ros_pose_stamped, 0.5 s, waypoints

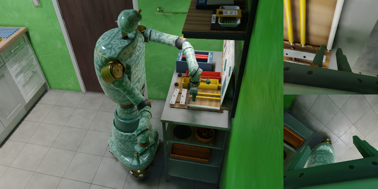R 322 -472 -3, 0 0 -100, -50 -86 0, 110. L 519 -15 101, 1 1 -100, 6 -100 0, 30. Base. Camera 712 -1288 1255, -31 69 -65, 94 33 -10
right_pose: {position: {x: 0.3216, y: -0.4723, z: -0.0033}, orientation: {x: -0.966, y: 0.260, z: 0.000, w: 0.001}}
right_gripper: {position: 0.1100}
left_pose: {position: {x: 0.5190, y: -0.0146, z: 0.1009}, orientation: {x: -1.000, y: -0.030, z: -0.004, w: 0.003}}
left_gripper: {position: 0.0298}
base: {forward: 0.0000, left: 0.0000, turn_left: 0.000}

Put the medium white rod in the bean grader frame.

right_pose: {position: {x: 0.3216, y: -0.4727, z: -0.0034}, orientation: {x: -0.967, y: 0.256, z: 0.000, w: 0.000}}
left_pose: {position: {x: 0.5394, y: -0.0135, z: 0.0489}, orientation: {x: -1.000, y: -0.031, z: -0.005, w: 0.003}}
base: {forward: 0.0000, left: -0.0001, turn_left: 0.000}
